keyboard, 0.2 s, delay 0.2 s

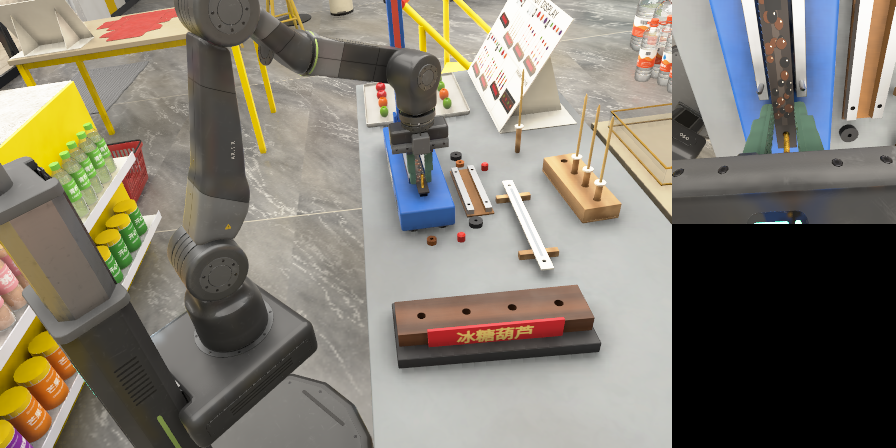R 90 584 901, 0 100 0, 100 0 2, 21. Base. Camera 664, -9 60 79, 99 15 0

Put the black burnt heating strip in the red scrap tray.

> r21 x21
